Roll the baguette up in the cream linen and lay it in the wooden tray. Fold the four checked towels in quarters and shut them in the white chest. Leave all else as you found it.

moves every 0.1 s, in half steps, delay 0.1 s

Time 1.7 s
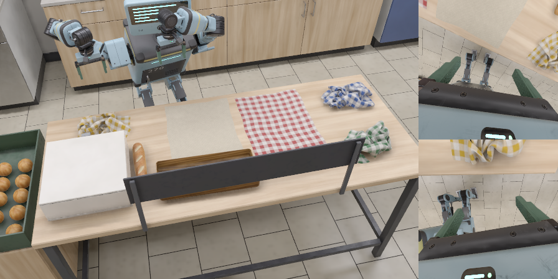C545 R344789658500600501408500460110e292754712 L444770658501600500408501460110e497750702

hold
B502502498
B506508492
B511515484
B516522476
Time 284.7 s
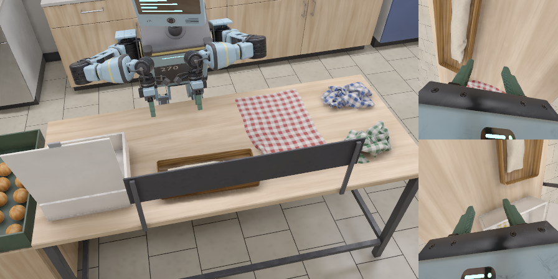C545 R428791586507594467519466408060e350755619 L477791596507594466481534592060e545746646

B491541500
B491541500
B491541500
B491540500
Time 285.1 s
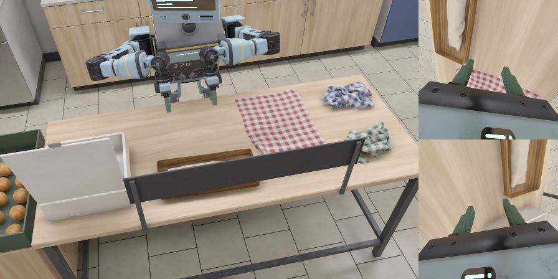C545 R445791593507594467519466408060e366755626 L494791603507594466481534592060e562746653

B491539500
B491539500
B492539500
B492538501
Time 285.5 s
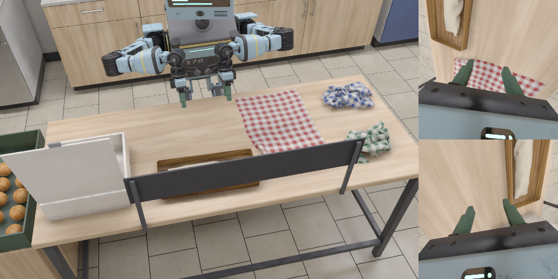C545 R461791601507594467519466408060e383755634 L510791610507594466481534592060e578746660

B492538501
B492537500
B492536500
B492535500
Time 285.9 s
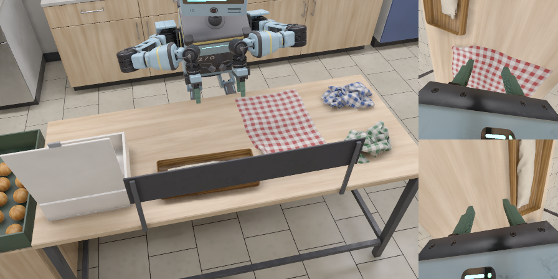C545 R477791607507594467519466408060e398755640 L526791617507594466481534592060e594746667

B492534500
B493533500
B493532500
B493531500
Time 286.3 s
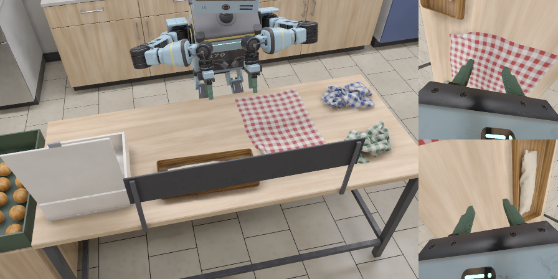C545 R490791613507594467519466408060e412755646 L539791622507594466481534592060e608746673

B493530500
B494528500
B494527500
B494526500
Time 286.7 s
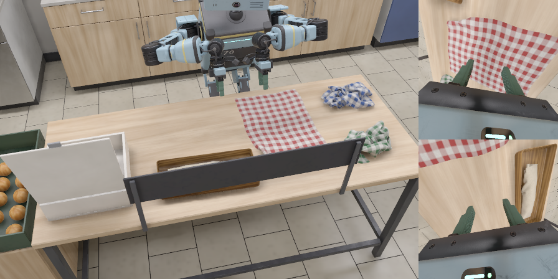C545 R504791619507594467519466408060e425755652 L553791629507594466481534592060e620746679

B495525501
B495523501
B495522500
B496520500
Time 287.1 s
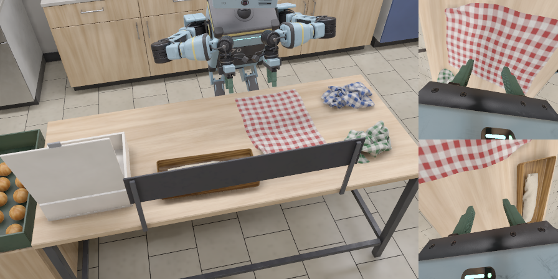C545 R514791623507594467519466408060e435755656 L563791633507594466481534592060e631746683

B496519500
B496518500
B496516500
B497514500
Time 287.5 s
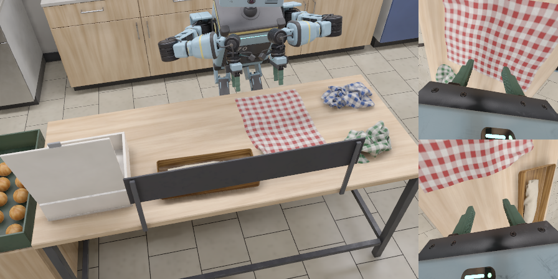C545 R522791626507594467519466408060e443755659 L571791636507594466481534592060e639746687

B497513500
B498511500
B498509500
B498508500
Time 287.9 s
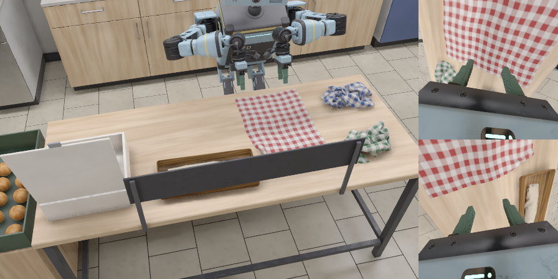C545 R527791629507594467519466408060e449755662 L576791639507594466481534592060e644746689

B499506500
B499504500
B499503500
hold
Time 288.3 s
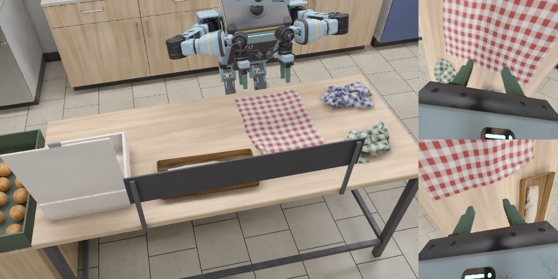C545 R530791630507594467519466408060e451755663 L579791640507594466481534592060e646746690

hold
hold
R502510496506500500497 L510510499506500500497
R504520492512500503500 L522520495512500503500
